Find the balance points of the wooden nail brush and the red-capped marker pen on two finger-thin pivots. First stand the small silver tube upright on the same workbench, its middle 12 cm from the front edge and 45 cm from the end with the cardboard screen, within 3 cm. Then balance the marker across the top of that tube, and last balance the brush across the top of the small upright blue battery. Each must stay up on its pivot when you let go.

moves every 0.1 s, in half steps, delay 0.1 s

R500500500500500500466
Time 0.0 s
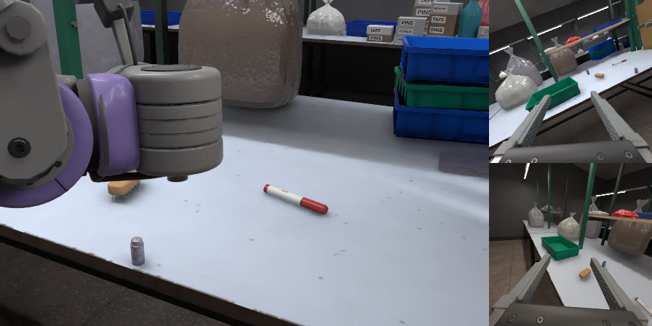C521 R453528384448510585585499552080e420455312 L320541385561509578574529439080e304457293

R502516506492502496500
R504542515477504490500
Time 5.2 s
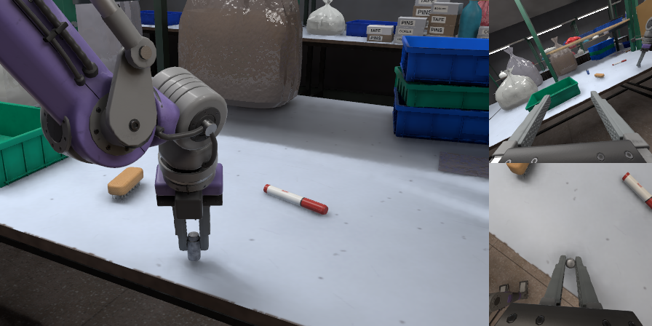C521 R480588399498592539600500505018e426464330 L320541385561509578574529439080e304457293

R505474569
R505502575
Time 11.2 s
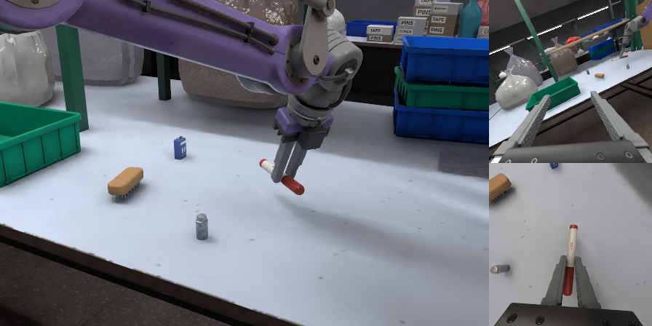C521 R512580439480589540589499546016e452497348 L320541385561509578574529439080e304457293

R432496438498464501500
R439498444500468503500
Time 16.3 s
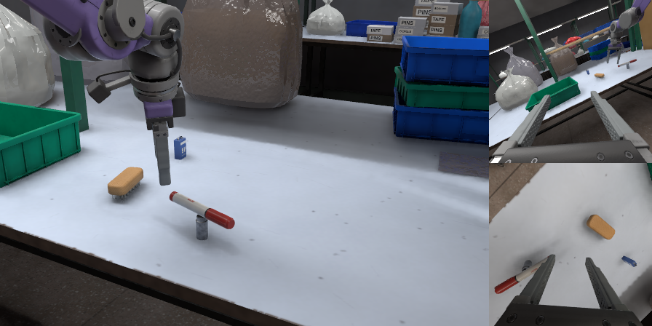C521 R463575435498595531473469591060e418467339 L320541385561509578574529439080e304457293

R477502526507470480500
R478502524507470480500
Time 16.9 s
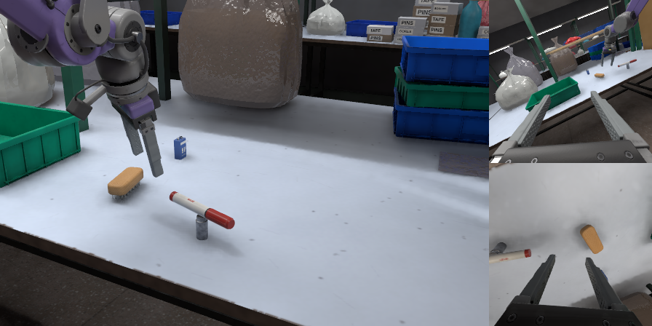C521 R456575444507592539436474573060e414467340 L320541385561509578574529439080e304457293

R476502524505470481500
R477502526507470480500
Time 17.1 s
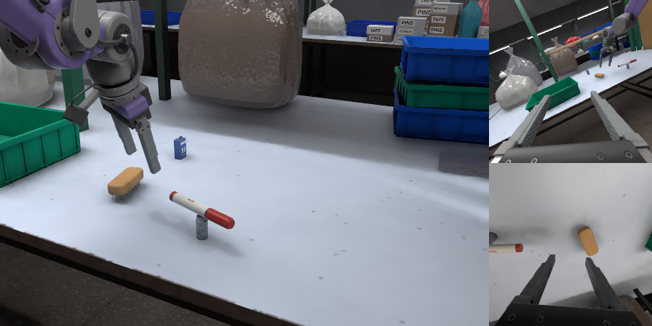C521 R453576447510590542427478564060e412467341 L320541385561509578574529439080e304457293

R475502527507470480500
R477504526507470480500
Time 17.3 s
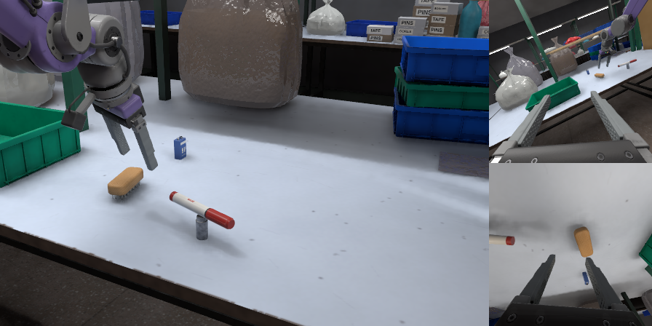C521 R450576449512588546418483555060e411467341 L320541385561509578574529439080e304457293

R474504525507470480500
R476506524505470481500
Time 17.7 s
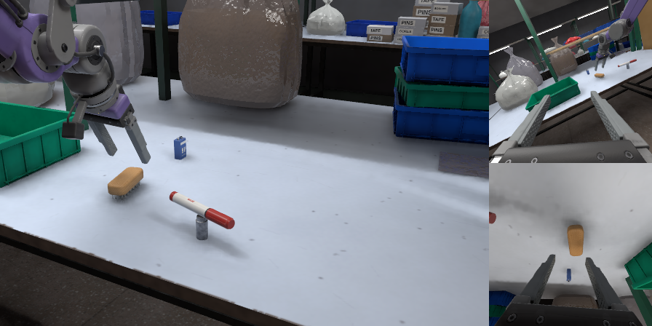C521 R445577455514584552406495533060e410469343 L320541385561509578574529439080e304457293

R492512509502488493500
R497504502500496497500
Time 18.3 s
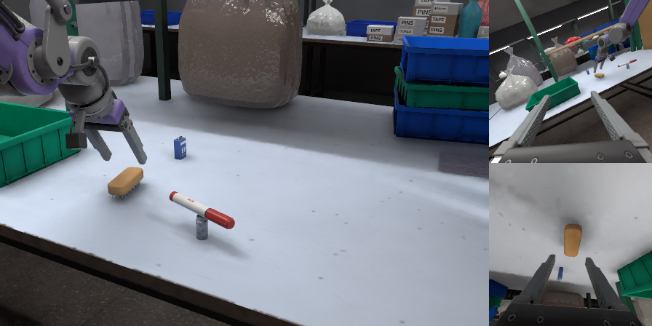C521 R443579457514582556403500524060e409470345 L320541385561509578574529439080e304457293

R500542500500498500500
R500538500
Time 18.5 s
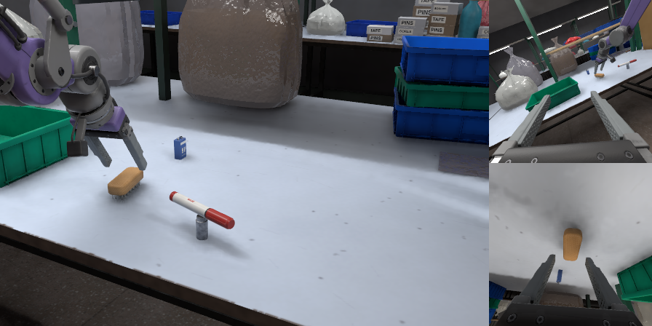C521 R443583457513582556403500523060e410472347 L320541385561509578574529439080e304457293

R500530500500498500500
R500522500
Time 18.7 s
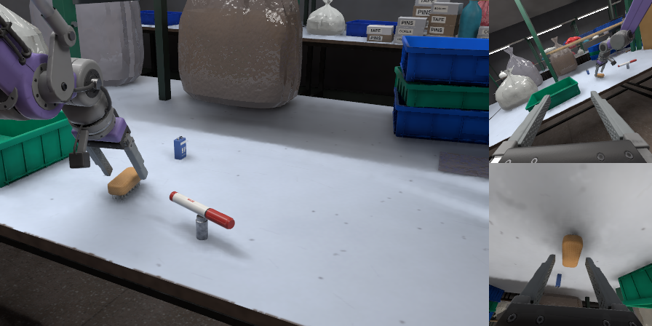C521 R443588457513582556402500522060e411474349 L320541385561509578574529439080e304457293

R500512500
hold
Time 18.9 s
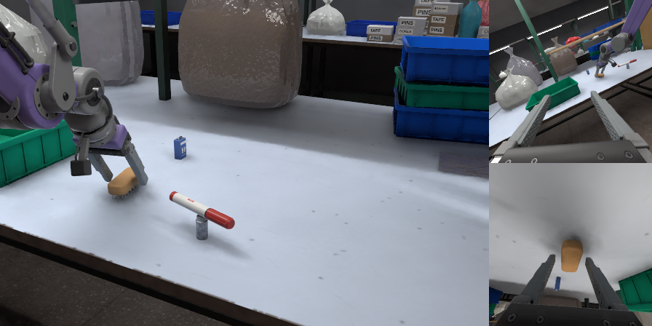C521 R443590457513582556402500521060e411475350 L320541385561509578574529439080e304457293

hold
R500498500512500499500
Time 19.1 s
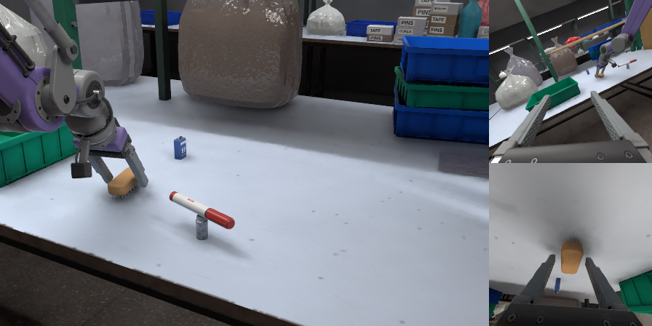C521 R443591457513582556402500521060e411476351 L320541385561509578574529439080e304457293

R500496500520500497500
R500496500515500496500
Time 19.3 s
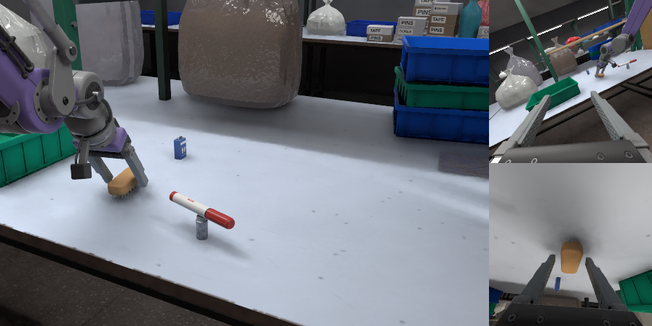C521 R443590457513580559402500521060e411475350 L320541385561509578574529439080e304457293

hold
hold
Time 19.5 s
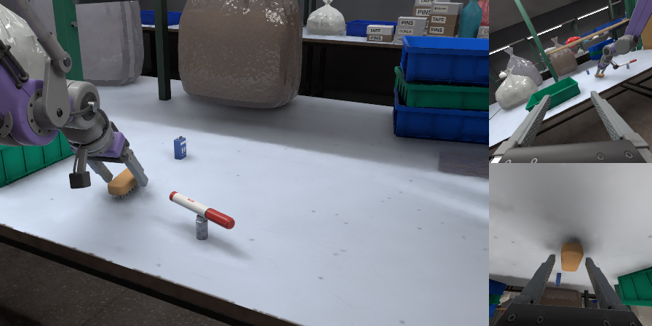C521 R443590457514576564402500521060e411475350 L320541385561509578574529439080e304457293

hold
R500500500500500500473
hold
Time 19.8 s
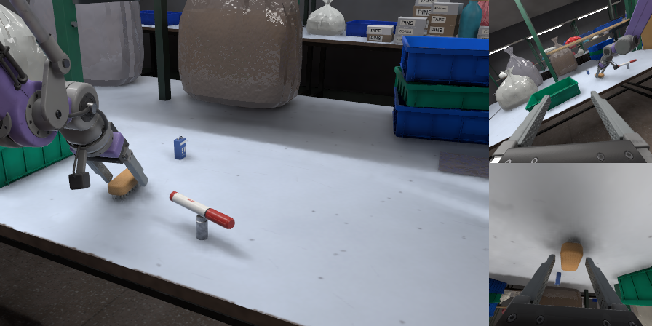C521 R443590457514575564402500521060e411475350 L320541385561509578574529439080e304457293

hold
hold
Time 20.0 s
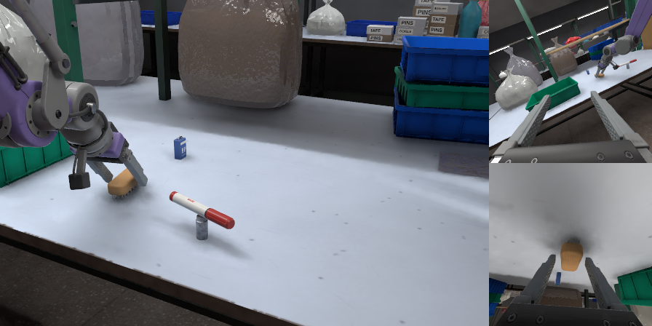C521 R443590457514575564402500521051e411475350 L320541385561509578574529439080e304457293

hold
R500500500500500500495
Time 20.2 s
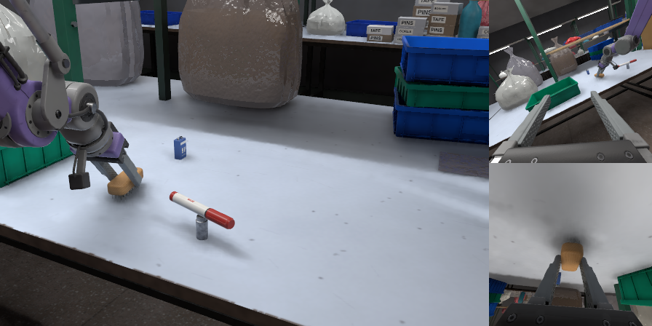C521 R443590457514575564402500521036e411475350 L320541385561509578574529439080e304457293

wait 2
R500490500
R500470500
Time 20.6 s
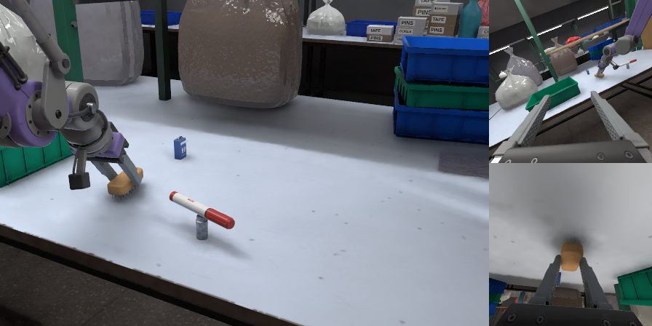C521 R443590457514575564402500521035e411475350 L320541385561509578574529439080e304457293

R502448506
R503432518
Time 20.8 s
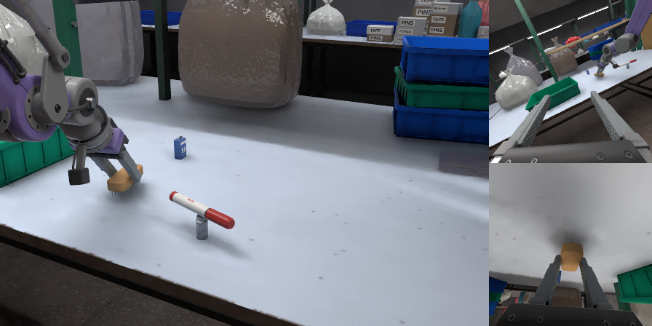C521 R443587457514576564402501521035e411474349 L320541385561509578574529439080e304457293

R506438541
R508460569
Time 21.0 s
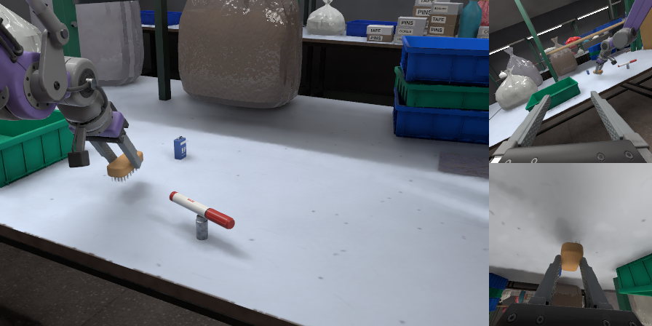C521 R443580459514576564402501521035e410471345 L320541385561509578574529439080e304457293

R511480590501500502500
R513492596
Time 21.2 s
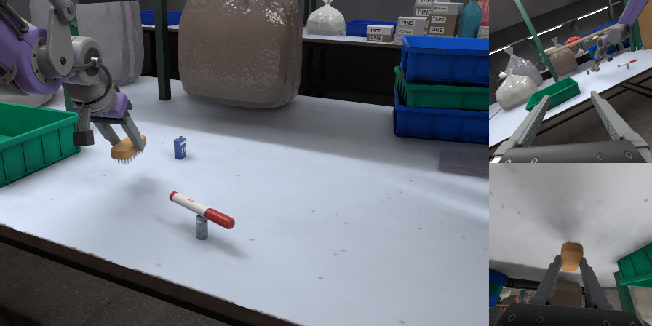C521 R444575466514576564402500521035e410472347 L320541385561509578574529439080e304457293

R514496593
R512496587
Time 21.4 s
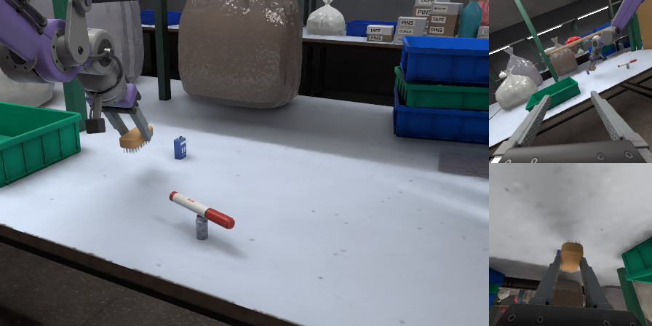C521 R446574477514576564402500521035e411477352 L320542385561509578574529439080e304457293

R511498580
R510498568
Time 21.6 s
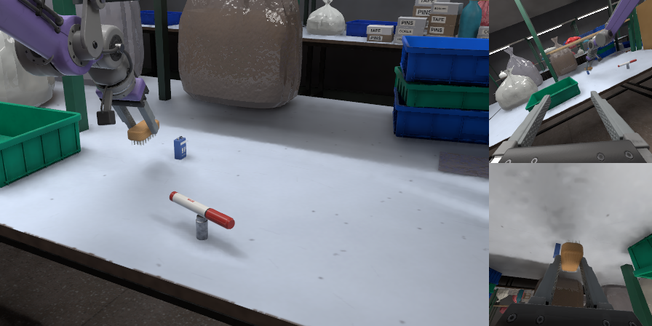C521 R447573487514576564402500521035e413483357 L320541385561509578574529439080e304457293

R507498555
R506498544
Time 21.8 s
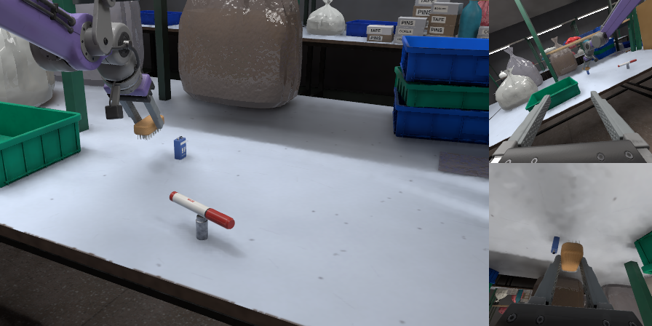C521 R448573495514576564402500521035e414490362 L320542385561509578574529439080e304457293

R505498529
hold
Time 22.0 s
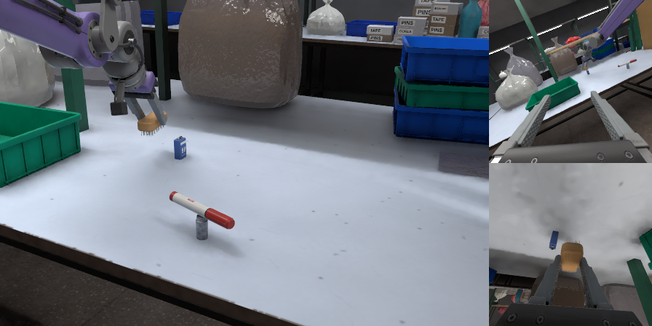C521 R449573500514576564402500521035e415494364 L320541385561509578574529439080e304457293

hold
hold
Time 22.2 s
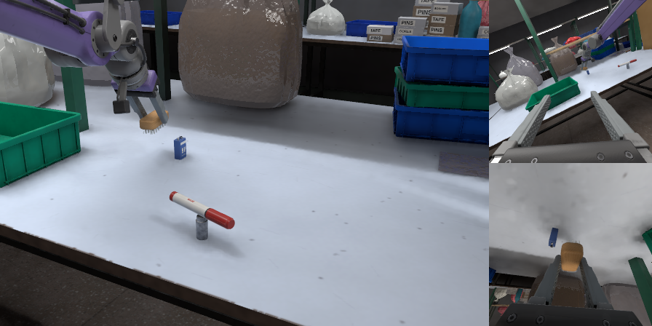C521 R449573501514576564402500521035e415496365 L320541385561509578574529439080e304457293

R518502504
R537504509
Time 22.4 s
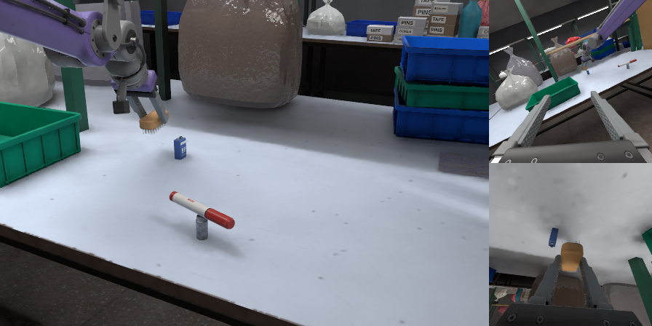C521 R449573501514575564402500521035e415496365 L320541385561509578574529439080e304457293

R550504512
R550504512
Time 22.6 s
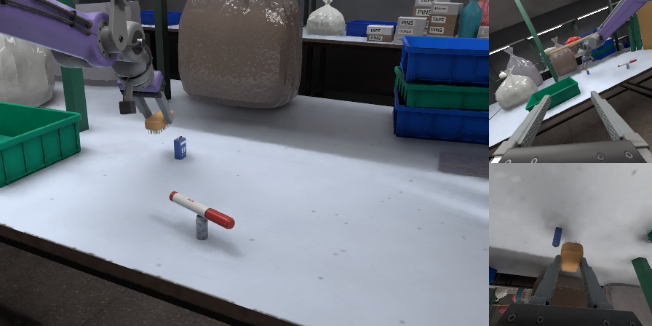C521 R453573502514576564402500521035e417498366 L320541385561509578574529439080e304457293

R539510508
R524518504
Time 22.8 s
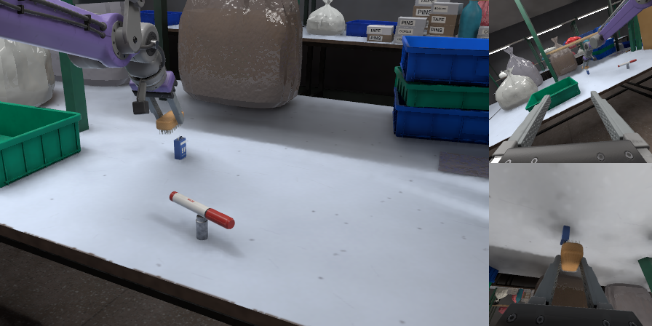C521 R459574504514576564402500521035e420502367 L320541385561509578574529439080e304457293

R512518503
R504512502
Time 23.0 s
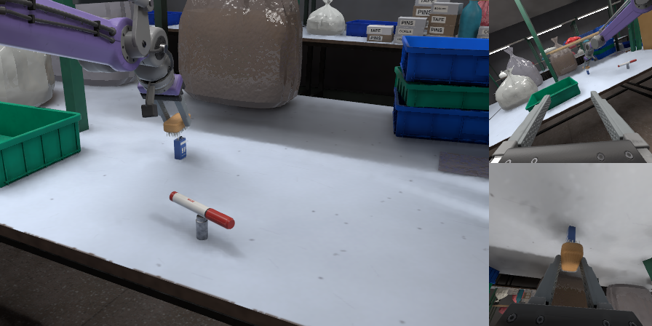C521 R462576504514576564402500521035e422505368 L320541385561509578574529439080e304457293

R500508500
hold
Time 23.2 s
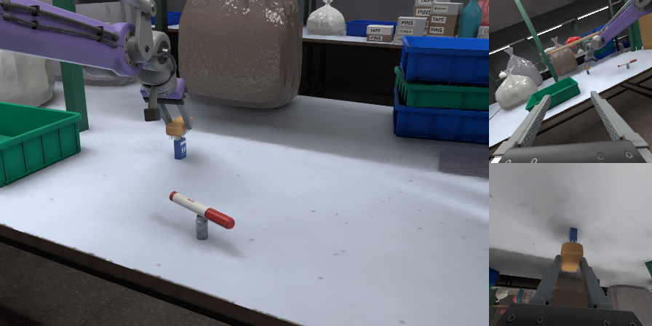C521 R462577504514575564402500521035e422506368 L320541385561509578574529439080e304457293

R500502500
hold
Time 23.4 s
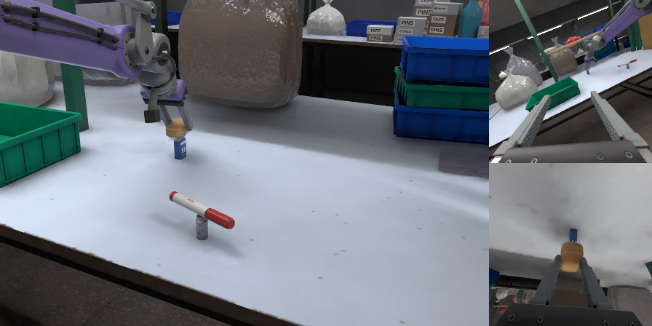C521 R462578504514575564402500521035e422506368 L320541385561509578574529439080e304457293

hold
R500502500500500500511
hold
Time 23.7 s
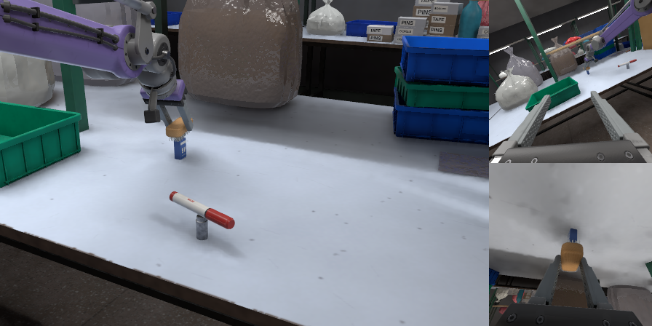C521 R462578504514575564402500521035e422506368 L320541385561509578574529439080e304457293

hold
hold
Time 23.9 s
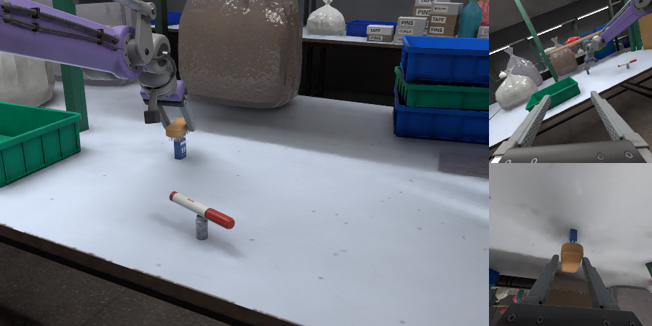C521 R462578504514575564402500521046e422506368 L320541385561509578574529439080e304457293

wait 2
R500480500500500500534
R500458500
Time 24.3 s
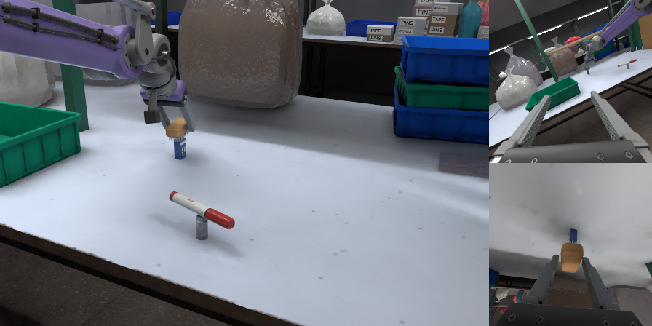C521 R462578504514575564402500521046e422506368 L320541385561509578574529439080e304457293

R499436496
R497424490
